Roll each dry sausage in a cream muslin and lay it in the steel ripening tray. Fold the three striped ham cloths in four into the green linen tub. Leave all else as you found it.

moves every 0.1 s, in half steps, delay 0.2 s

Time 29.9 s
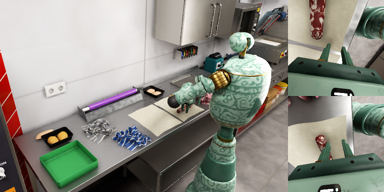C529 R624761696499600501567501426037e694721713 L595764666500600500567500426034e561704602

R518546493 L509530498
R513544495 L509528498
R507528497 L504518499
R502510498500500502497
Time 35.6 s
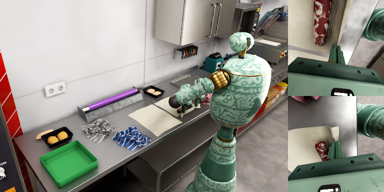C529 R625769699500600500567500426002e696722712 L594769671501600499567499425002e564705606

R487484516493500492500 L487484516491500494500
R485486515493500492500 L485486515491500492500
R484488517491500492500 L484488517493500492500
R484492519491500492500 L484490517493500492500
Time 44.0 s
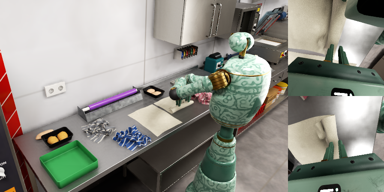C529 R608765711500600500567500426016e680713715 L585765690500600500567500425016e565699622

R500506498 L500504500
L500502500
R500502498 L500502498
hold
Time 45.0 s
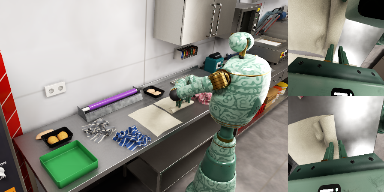C529 R608767711500600500567500426016e680714715 L585767690500600500567500425016e566701621

R492502509 L492502509
R492502509 L492502509
R492502509 L492502511
R492502509 L492502509
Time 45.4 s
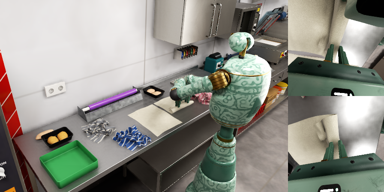C529 R607768712500600500567500426016e679713714 L584768692500600499567500425016e567701622

R492504509 L492502509
R492504509 L492502509
R492502509 L492504509
R492502509 L492502509
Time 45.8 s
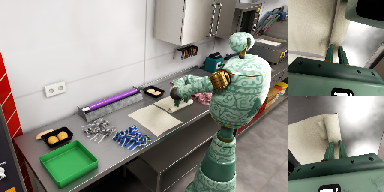C529 R605768714500600500567500426016e677712714 L582768694500600500567500425016e567700624

R492502509 L492502509
R492502509 L492502509
R492502509 L492502509
R492502509 L492502509
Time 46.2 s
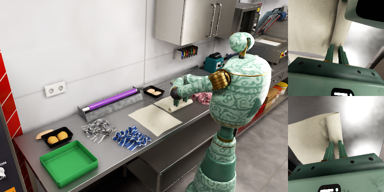C529 R603768716500600500567500426016e675711714 L581768696500600500567500425016e568700626

R495502505 L494502507
hold
hold
hold
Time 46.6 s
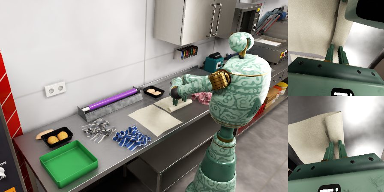C529 R602768718500600500567500426016e674710714 L579768698500600499567499425016e569700627

R499502504 L498502502
R494502507 L495502505
R492502509 L492502509
R492502511 L490502510
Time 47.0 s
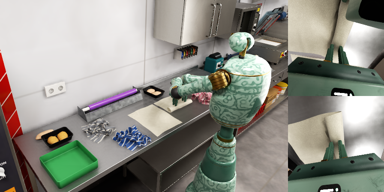C529 R602768718500600500567500426016e674710714 L579768698500600499567499425016e569699627

R492502511 L490502510
R492500509 L490500508
R492502509 L490500508
R492502511 L492500511
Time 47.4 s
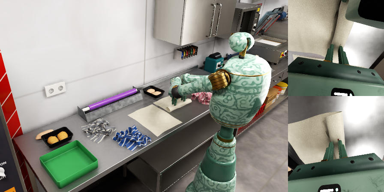C529 R600768720500600500567500426016e672709714 L577768700500600499567499425016e570699629

R492500511 L492502511
R492500511 L492502511
R492502509 L490500508
R492502509 L492502509
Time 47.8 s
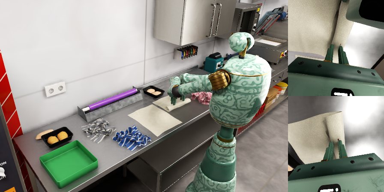C529 R598768722500600500567500426016e670707714 L575768702500600499567499425016e571698631

R492502509 L492502509
R492502511 L492502509
R490502510 L492502511
R490502510 L492502511
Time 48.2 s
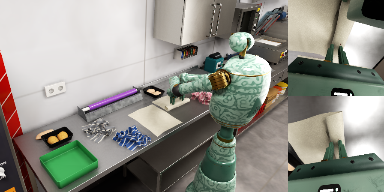C529 R597768724500600500567500426016e668706713 L574768703500600499567499425016e572698633

R492502507 L492502509502500500500
hold
hold
hold
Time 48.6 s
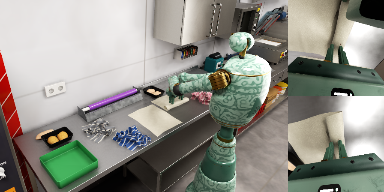C529 R595768725500600500567500426016e665704713 L572768705500600499567499425016e573697635

R502494500502500500500 L502496498
R502488498 L505488497
R505486495 L507484495
R506488491 L508486493
R508492489 L508490489
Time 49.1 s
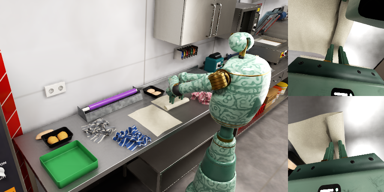C529 R595766725500600501567500426016e666704713 L572767705500600500567500425016e572697634

R510496490 L511494488
R513498486 L513498486
R513498484 L515500485
R516498483 L516498483
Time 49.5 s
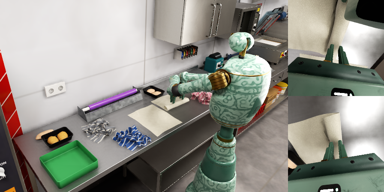C529 R597765723500600501567500426016e668706714 L574765703500600500567500425016e570697632

R516498483 L516498481
R516498483 L516500483
R513500484 L514500482
R510500490
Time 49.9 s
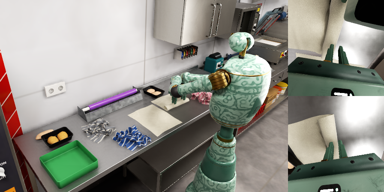C529 R600765720500600501567501426016e672708715 L577765700500600500567500425016e569698629

L505498495500498500500
L502500500
hold
hold
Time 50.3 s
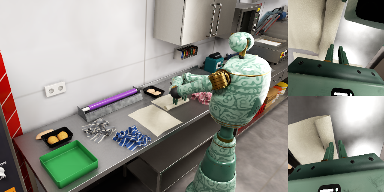C529 R602765718500600501567500426016e674710715 L579765698500600500567500426016e568699627

R497500504505500505510 L497498504505500505510
R492500507510500510522 L492498507510502510522
R492500509514500513500 L490498508514502513500
R492498511516500513513 L490498510516500513513
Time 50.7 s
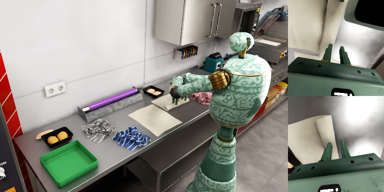C529 R601765719498600503567504426037e674710715 L578765698497600502567503426037e568699627

R492498511515500515500 L492500511516500513500
R490498510517500516513 L492500511517500516514
R492500509517500516500 L492500509517500516500
R492500509519500516506 L492498509519500516505
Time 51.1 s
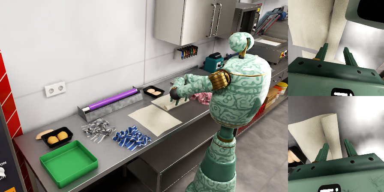C529 R599765721488598513566518427063e677711716 L576765701488598513566518427064e567700624

R495500505519500518500 L494498507519502516500
R497500504519500518500 L497500504519502516500
R497504505517500518500 L498506502519500516500
R497510504517500516500 L497510504519500516500
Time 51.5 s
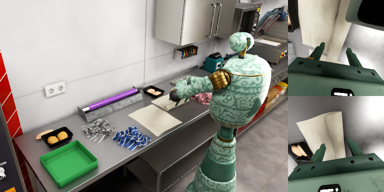C529 R598765723476593526562535430070e681714716 L575765702477594526562535430070e566702620

R497514504517500516500 L497514504517500516500
R498516502517500516500 L497516504517500516500
R498514502516500513500 L498516502514500513500
R497512504512500511500 L495514503512500511500
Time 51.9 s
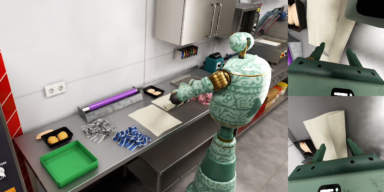C529 R597767723467587536558549435070e686716716 L574766703467587537558549435070e567705616

R497514505507500506500 L495514505507500508500
R494514507 L494512507
R495508505 L495506505
L498502502
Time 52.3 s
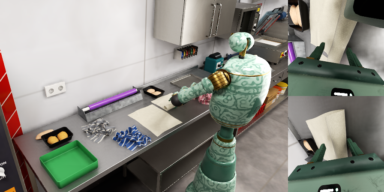C529 R596770724461581544554559440070e688718715 L573770704461581544554559439070e569708614

hold
hold
R502500500
R502500500500500500497 L500500500500500500497
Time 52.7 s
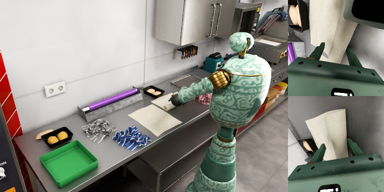C529 R595771725461581544554559440070e687718714 L573771705461581544554559439070e569708615

R502502498 L503502496
R505502497 L503502495500498498497
R505502495500500500497 L506504493
R505502495 L505504495500500500497
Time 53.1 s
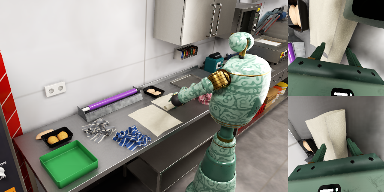C529 R596771725461581544554559440067e688718714 L573771705461581544554559439067e569708615

R505504495500500500497 L505504495
R505504497 L503502495500500500497
R503502496500500500497
L500502498500500500497
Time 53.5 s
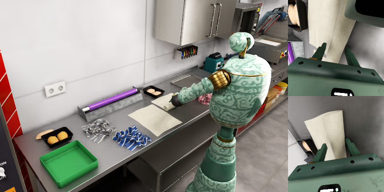C529 R597772724460581544554559440060e688718714 L574772703461581544554559440058e569709614

R500502498500500500497
L500500500500500500497
R500500500500500500497
L500498500500500500497
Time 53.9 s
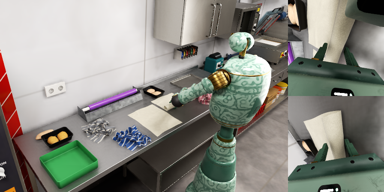C529 R597772724461581544554559440054e689719714 L574772703461581544554559440052e569709614

R500498500500500500497
L500498500500500500497
R500498500500500500497
L502500500500500500497
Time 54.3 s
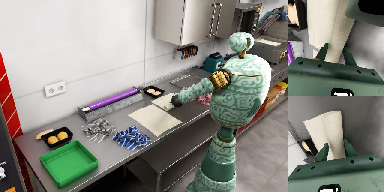C529 R597772724461581544554559440048e689719714 L574772703461581543554558440046e569709614

R500498500500500500497
L500500498500500500497
R500500500500500500497
L500498500500500500497
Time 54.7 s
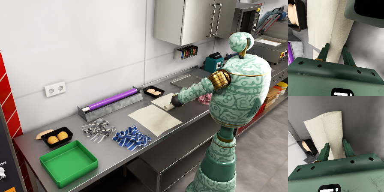C529 R597772724461581544554559440042e688718714 L574772703461581543554558440041e569709614

R502500500500500500497
hold
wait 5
R503500495497500495500 L503498496496500497500
R508500491492500490500 L506498493491500492500
